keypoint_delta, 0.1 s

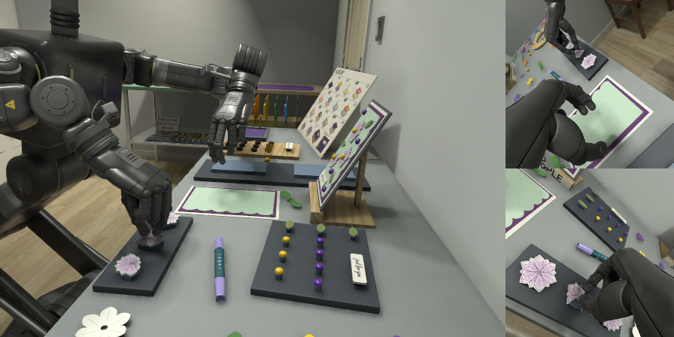R -156 280 516, 2 100 0, 99 -2 -10, 0, tips 15 38 124, 16 57 125, 7 44 66, -10 42 59, -22 40 54. L -56 233 782, 0 100 0, 34 0 94, 49, tips 15 -15 125, 24 -79 125, 6 -79 126, -10 -40 66, -22 -39 59. Base. Camera 325, 1 32 95, 100 -3 0

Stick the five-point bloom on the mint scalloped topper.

R500496500501499500501499500t500506498i501495498m500500500r500500500l500500500 L500500500498499496501500505t500500500i500500500m500501499r500500500l500500500 B500500500
